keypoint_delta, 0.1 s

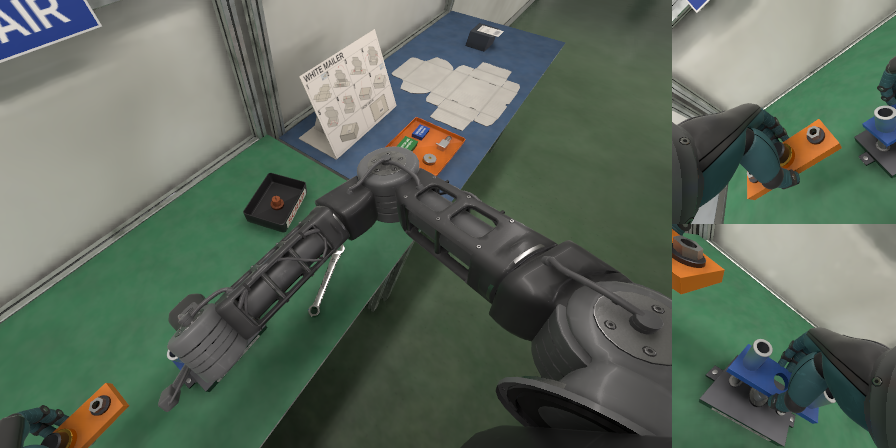R -255 584 134, 0 100 3, -79 -2 61, 44, tips 16 15 125, 24 74 126, 6 74 125, -10 43 56. L -388 508 -34, -2 100 2, 79 3 -61, 44, tips 15 -15 125, 24 -74 126, 5 -73 125, -10 -43 56. Base. Camera 701, 0 83 55, 100 0 0

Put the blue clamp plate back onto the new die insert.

R499504501488500509512500491t502534491i498483496m499483495r500500500 L499496501488500508511500490t502466491i499516496m500518493r500500500 B500500500
